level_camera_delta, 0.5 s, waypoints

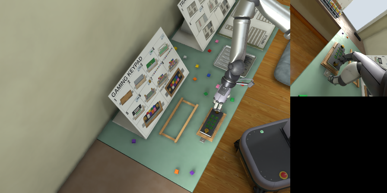R 221 1262 708, 1 100 1, -65 1 -76, 40, tips 12 13 104, 20 66 105, 5 65 105, -8 34 55. Base. Camera 1312, -9 85 52, 99 10 0

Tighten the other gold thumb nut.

R509509481499599500501t500500500i500501500r500500500 B500500500
